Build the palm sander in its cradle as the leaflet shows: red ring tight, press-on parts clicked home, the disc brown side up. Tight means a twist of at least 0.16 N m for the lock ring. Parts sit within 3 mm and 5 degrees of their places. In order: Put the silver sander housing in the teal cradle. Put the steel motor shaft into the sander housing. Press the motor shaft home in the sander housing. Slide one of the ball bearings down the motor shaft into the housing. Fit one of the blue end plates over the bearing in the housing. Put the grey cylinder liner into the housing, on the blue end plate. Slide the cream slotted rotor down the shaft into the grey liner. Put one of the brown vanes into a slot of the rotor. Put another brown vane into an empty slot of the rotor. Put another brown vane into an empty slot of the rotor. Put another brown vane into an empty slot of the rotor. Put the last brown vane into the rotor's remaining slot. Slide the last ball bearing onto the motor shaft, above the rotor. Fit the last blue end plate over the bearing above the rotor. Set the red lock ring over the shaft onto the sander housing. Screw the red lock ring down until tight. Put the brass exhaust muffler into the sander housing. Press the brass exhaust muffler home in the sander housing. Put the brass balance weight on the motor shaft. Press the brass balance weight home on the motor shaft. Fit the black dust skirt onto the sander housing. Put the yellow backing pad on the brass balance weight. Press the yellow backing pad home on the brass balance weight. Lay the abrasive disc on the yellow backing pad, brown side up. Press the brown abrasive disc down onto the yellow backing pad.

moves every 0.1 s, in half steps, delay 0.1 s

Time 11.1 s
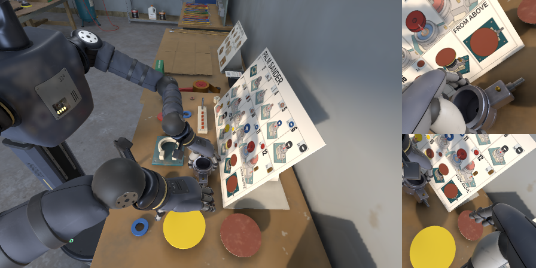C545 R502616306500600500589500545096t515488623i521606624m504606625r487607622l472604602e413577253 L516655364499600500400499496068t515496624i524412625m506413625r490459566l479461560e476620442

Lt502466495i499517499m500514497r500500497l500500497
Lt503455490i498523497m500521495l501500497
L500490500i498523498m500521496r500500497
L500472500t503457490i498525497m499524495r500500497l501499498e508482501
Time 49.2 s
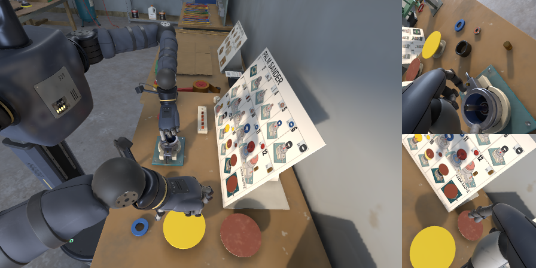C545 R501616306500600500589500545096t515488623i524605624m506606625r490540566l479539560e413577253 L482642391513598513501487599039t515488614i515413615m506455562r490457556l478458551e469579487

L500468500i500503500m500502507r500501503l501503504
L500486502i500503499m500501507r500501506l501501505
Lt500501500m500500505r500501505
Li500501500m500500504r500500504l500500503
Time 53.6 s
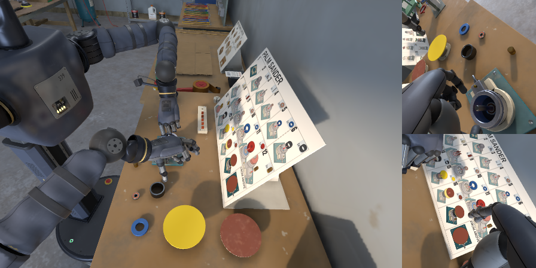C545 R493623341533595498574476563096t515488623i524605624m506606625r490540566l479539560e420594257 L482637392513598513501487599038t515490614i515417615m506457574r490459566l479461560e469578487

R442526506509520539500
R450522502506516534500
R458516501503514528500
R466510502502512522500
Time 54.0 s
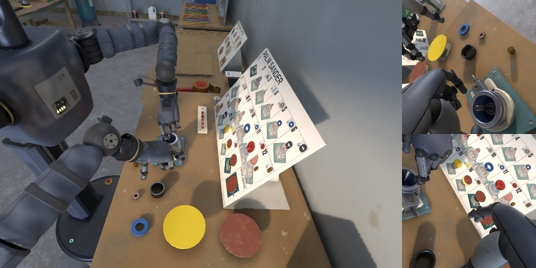C545 R480628342505600500586495551096t515488623i524605624m506606625r490540566l479539560e421594258 L482637392513598513501487599038t515490614i515417615m506457574r490459566l479461560e469578487

R476508500500508514500
R486504500501504508500
R494502499501502504500
hold
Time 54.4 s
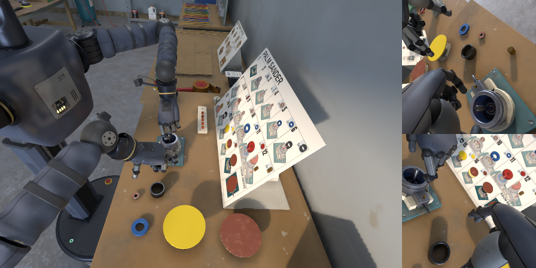C545 R477629341500600500588500548096t515488623i524605624m506606625r490540566l479539560e421594258 L482637392513598513501487599038t515490614i515417615m506457574r490459566l479461560e469578487

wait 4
R500498502
hold
hold
hold
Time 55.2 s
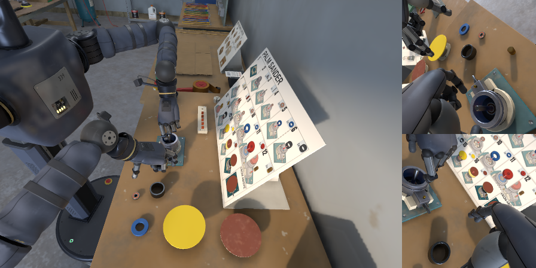C545 R477629342500600500588500548096t515488623i524605624m506606625r490540566l479539560e421594258 L482637392513598513501487599038t515490614i515417615m506457574r490459566l479461560e469578487

R498514500t500506501i500490501m500493500 L500484500
R498530500t500512501i500485501m500488500 L505466505500496500500
R498550498t500512501i500486500m500488500 L520452523498486498500
R500564498t500513500i500490500m500488500 L536446543496476499500
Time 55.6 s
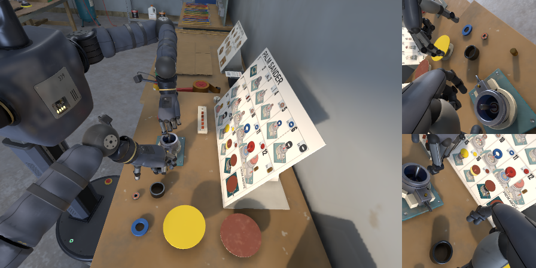C545 R477635342500600500588500548080t515498624i524591625m506596625r490540566l479539560e420597258 L484631393513598513496487599038t515490614i515417615m506457574r490459566l479461560e467575490

R498570500t500505500i500495500m500495500 L555446564492464499500e452484553
R498566502t500506500m500495500 L570450580490456500500e443488558
R498552502t500505500i500498500m500498500 L576452589490452500500
R500534500t500516500i499493500m500493500r500500498l500500498 L576452589492450499500
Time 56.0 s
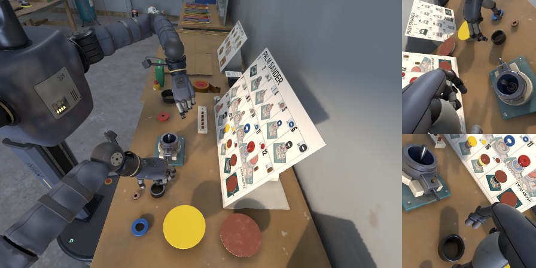C545 R477650342500600500588500548065t515507624i524586625m506588625r490540566l479539560e418603258 L500619412509599509462495592038t515490614i515417615m506457574r490459566l479461560e456573501

R500516498t500504500i500498500m500498500r501500500l500500499 L575452587492450499500
Rt500498500i500502500r500500501 L575452587492450501500
Rr500500501l500500501 L575452587494450501500
Rt500495500 L575452587494450501500
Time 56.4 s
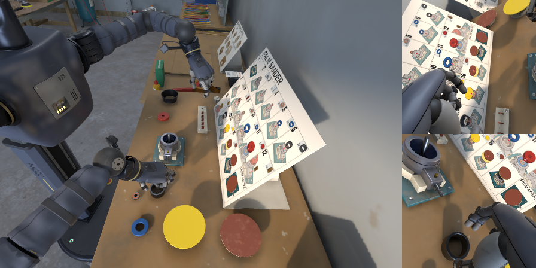C545 R477651342500600500588500548062t515509624i524586625m506587625r490540566l478539559e417604258 L516608431505600506430500572038t515490614i515417615m506457574r490459566l479461560e449573507

R500500500 L575452587494450501500e492488503
L575452587494450501500e500484498
R500500500 L577452586494450503500e507482493
L575454583494452503500
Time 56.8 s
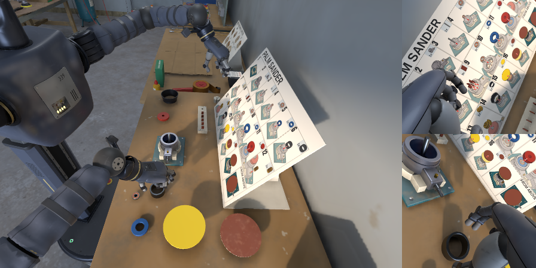C545 R477651342500600500588500548064t515507624i524586625m506587625r490540566l478539560e417604258 L530599447502600502411501545038t515490614i515417615m506457574r490459566l479461560e448571507

L565464574496456503500
L555476560498464502500
L532500535500478500500
L514520514502490500500
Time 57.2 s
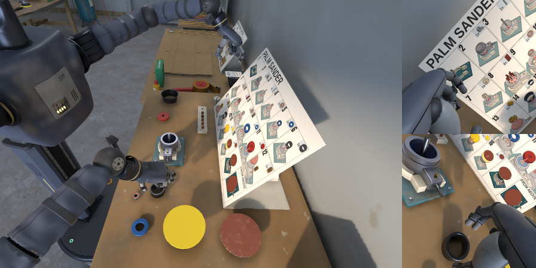C545 R477651342500600500588500548064t515507624i524586625m506587625r490540566l478539560e417604258 L542594460500600499402500520038t515490614i515417615m506457574r490459566l479461560e451569504

L503520504502498500500
hold
hold
hold
hold
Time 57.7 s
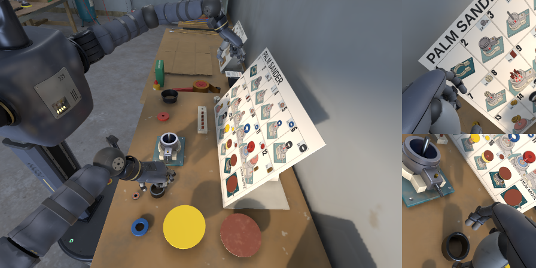C545 R477651342500600500588500548064t515507624i524586625m506587625r490540566l478539560e417604258 L542597461500600500402500520038t515490614i515417615m506457574r490459566l479461560e451569504

R500518500
R500534500
R500538500
R500532500
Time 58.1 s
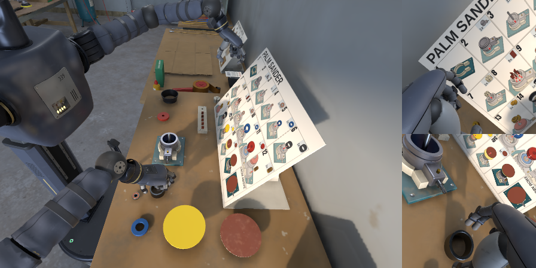C545 R477657342500600500588500548064t515507624i524586625m506587625r490540566l478539560e417607259 L542597461500600500402500520038t515490614i515417615m506457574r490459566l479461560e451569504

R500520500
hold
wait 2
Rt500505500i500495500m500495500
hold
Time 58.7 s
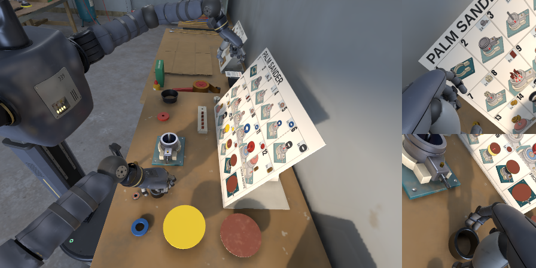C545 R477659342500600500588500548064t515507624i524586625m506587625r490540566l478539560e416608259 L542597461500600500402500520038t515490614i515417615m506457574r490459566l479461560e451569504

Rt500505500i500495500m500495500
Rt500504500i500495500m500495500
Rt500504500i500495500m500495500
Rt500504500i500495500m500495500
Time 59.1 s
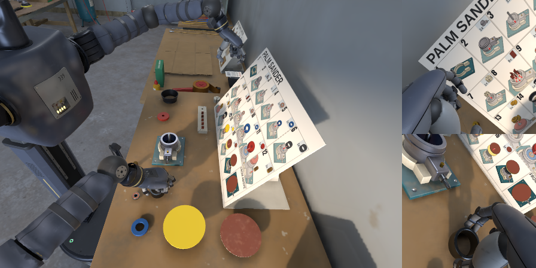C545 R477659342500600500588500548051t515513624i524580625m506580625r490540566l478539560e416608259 L542597461500600500402500520038t515490614i515417615m506457574r490459566l479461560e451569504

Rt500504500i500495500m500495500
Rt500500499i500499500m500499500
Rt500505499i500498499m500498499r500500499l501500499
Rt500510499i500496499m500497499r500500497l501500497
Rt501512499i499495499m500495499
Rm500495499r500500497
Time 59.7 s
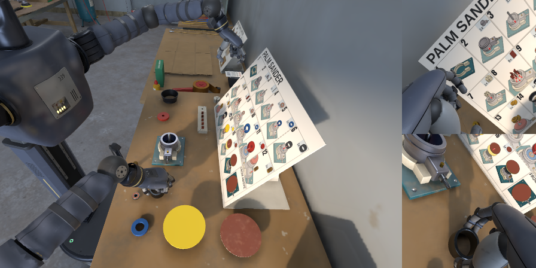C545 R477659342500600500588500548046t515515624i524576625m506577625r490540564l479539557e416608259 L542597461500600500402500520038t515490614i515417615m506457574r490459566l479461560e451569504

R500490500t501512499i499494500m500493499r500500497l501500498
R500474500l501501498
R502456510r500500497l501500498
R503440530r500500497l500500498
